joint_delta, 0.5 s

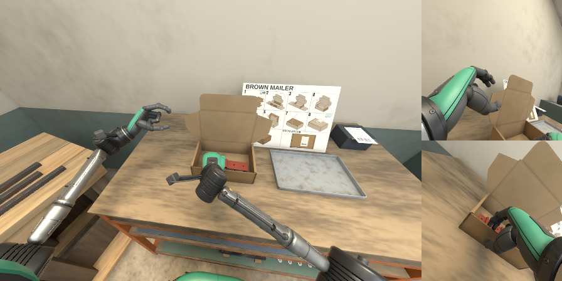R joints 35 11 -61 110 -15 -85 57, 472 66 59, 27 2 -96, 96 9 28, 31, tips 15 24 124, 23 69 125, 6 70 125, -10 40 66, -22 39 59. L joints 20 38 -2 88 139 -47 -40, 571 238 221, 24 -95 -18, -77 -8 -64, 45, tips 15 -17 124, 24 -77 125, 6 -77 125, -10 -40 66, -21 -39 60. Torso joints 232. Base. Head 7 34. Camera 148 12 510, 74 11 -67, 13 -99 -2

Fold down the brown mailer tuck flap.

R501499501498500501500490t500505500i500495500m500495500r500500500l500500499 L625425438419456492446500t500499500m500501500r499500500l500500500 B500500500 E500500
